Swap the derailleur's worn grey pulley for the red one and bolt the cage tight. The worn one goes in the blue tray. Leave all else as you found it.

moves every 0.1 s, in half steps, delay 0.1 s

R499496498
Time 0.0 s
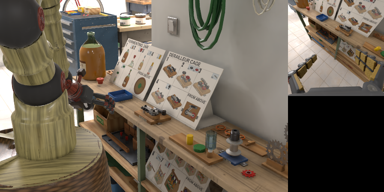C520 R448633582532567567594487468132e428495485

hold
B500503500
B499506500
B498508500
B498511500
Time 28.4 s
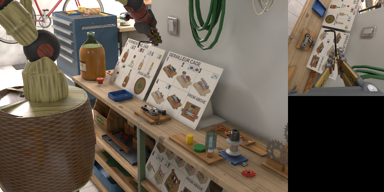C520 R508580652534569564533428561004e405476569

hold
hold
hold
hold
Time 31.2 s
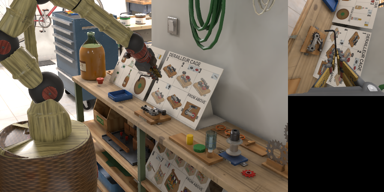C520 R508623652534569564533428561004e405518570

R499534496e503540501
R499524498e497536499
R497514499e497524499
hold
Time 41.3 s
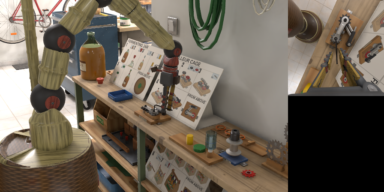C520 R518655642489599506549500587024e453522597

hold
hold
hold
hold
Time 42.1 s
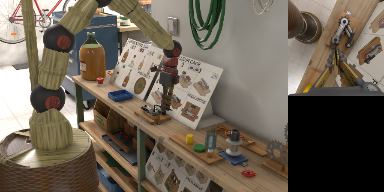C520 R517655643488599507549500587004e453522597

hold
hold
hold
R497494499499500496500
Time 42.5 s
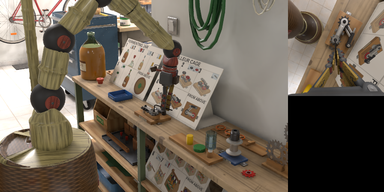C520 R517655643488599507549500587003e453522597

R496492500496500489500
R494490500493500486500
R494488502492500484500
R496490501493500488500
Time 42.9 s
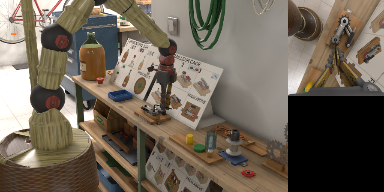C520 R517653643497600502549500587003e448520597

hold
R497496499
hold
R499496498500500500500
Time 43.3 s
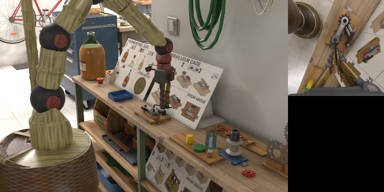C520 R516653643500600501549500587003e447519597

hold
hold
R501496504500488500500
R503498509500474500500
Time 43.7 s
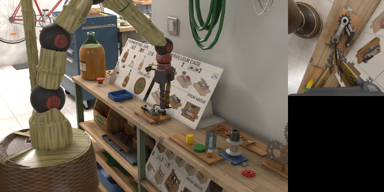C520 R516653643500600500547500588003e447519598

R504498518500456500500
R505498524502440499500
R502498533502420499500
R498498541502406499500
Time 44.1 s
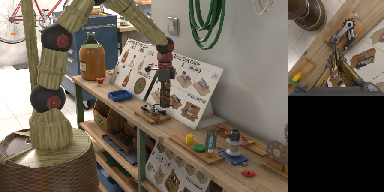C520 R518653648500600500508500600003e448521600

R491498544501400502500
R484498542501398502500
R476496539503398501500
R469496533503398501500
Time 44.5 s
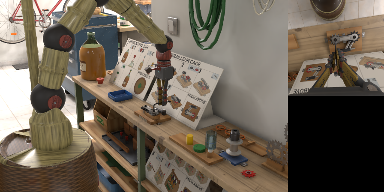C520 R515653657499600499441500581003e448522605

R464496528503398501500
R459496522501398502500
R456496514501396502500
R453496507501398502500
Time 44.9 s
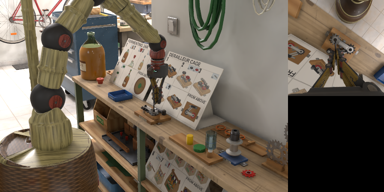C520 R508653662500600499403500522003e444521606

R455496500501398502500
R454496491499398503500
R458496484499396503500
R459494477499396503500e483484489
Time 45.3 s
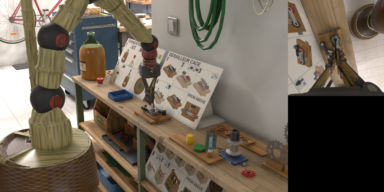C520 R499653660501600499412500453003e439519604

R465494470501398502500
R470494464499398503500
R476496460499396503500
R484496457498398501500
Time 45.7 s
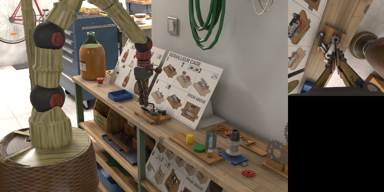C520 R493653654501600500464500407003e435515599

R491496459498410501500
R496496465498426501500
R499496475499446503500
R501496480498462501500
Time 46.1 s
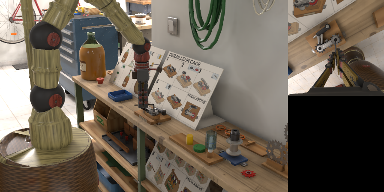C520 R492653647501600500517500401003e433514595

R500496489500480500500
R498496494500492500500
hold
hold
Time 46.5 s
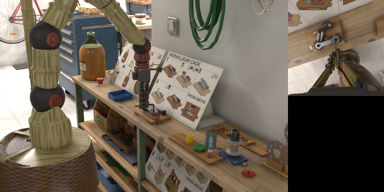C520 R493653646501600499526499403003e433514595

hold
R497496503500512500500
R496496508500522500500
R496492506500520500500
R498488501
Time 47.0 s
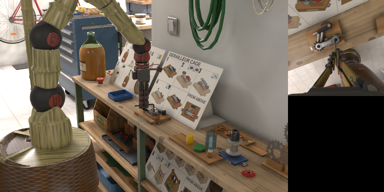C520 R492653647501600499517499401003e433514596

R499486496
R499488498501502502500
R499492503500512500500
R499494509500524500500
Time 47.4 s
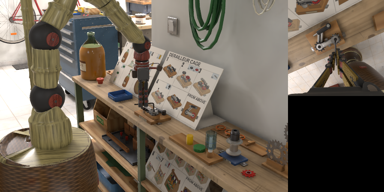C520 R492651647500600499514499401003e433514595

R498496518502542499500
R500496523502560499500
R505498530502580499500
R511496536500594500500
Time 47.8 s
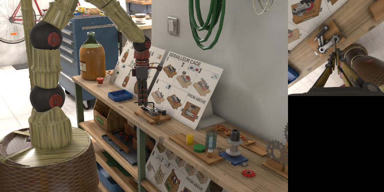C520 R492651651500600499481499402003e434515598

R520496537500604500500
R528498534502608499500
R533498526502610499500
R539496518502610499500
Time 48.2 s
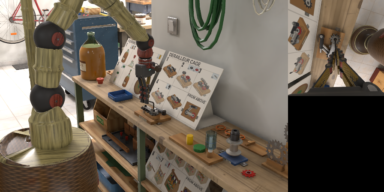C520 R497651659499600499421499439003e439517603

R542496510501612497500
R546496502501612497500
R544496492501610497500
R545494483502610499500
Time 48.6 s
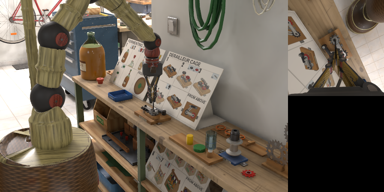C520 R506651661499600500401499511003e444520605

R540496475502610499500
R537496467500612500500
R528496462499610498500
R524496455499610498500
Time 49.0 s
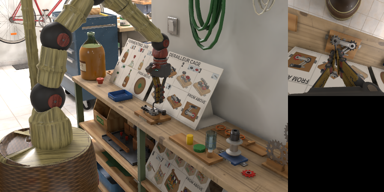C520 R514651656499600500436499577003e447521603

R513496450501610497500
R506496447502612499500
R494498449500612500500
R488498451500610500500
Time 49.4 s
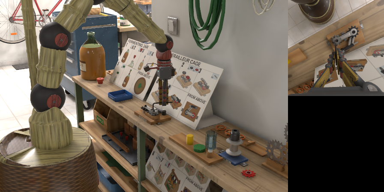C520 R517651647500600501508499600003e446519598

R478498453500610500500
R471496455500610500500
R463494463500612500500
R459496470500610500500
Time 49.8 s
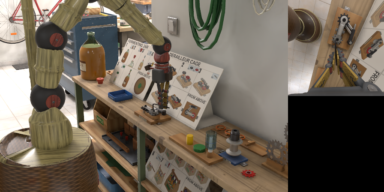C520 R512651638500600501575499567003e442516593

R456496478500608500500
R455498487500602500500
R460496496500590500500
R466496500500574500500
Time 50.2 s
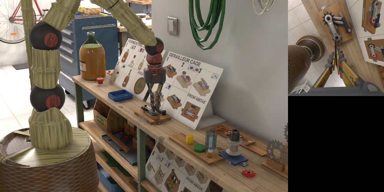C520 R504651634501600500600499500003e436514590

R477496500500554500500
R483498500501538502500
R489498500501520502500
R496496500
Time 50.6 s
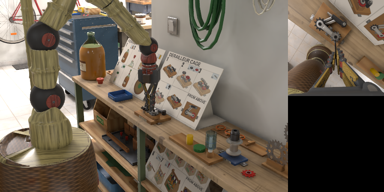C520 R500651635500600500594500465003e434513590

hold
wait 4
R500498500
R501498504
R503500507
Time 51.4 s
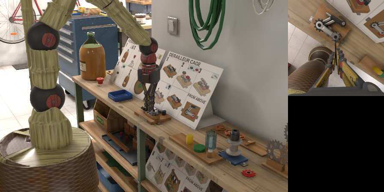C520 R500651635500600500593500464003e434514590

R503500507
R502502506
R501500504
hold
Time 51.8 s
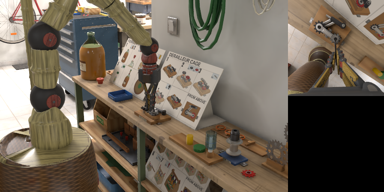C520 R500652637500600500593500464003e435514591

R499498498
R499500498
R497502499
hold
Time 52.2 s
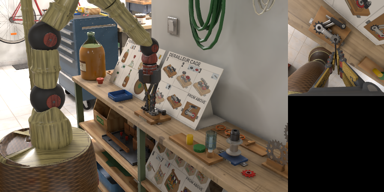C520 R501652637500600500594500465003e436514592

R499502498
R499500498
hold
hold
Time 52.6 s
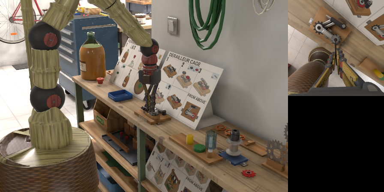C520 R500653637500600500593500464003e436515592

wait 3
R503498497500490500500
R509498495500476500500
R519498493500458500500
R526498495499442498500
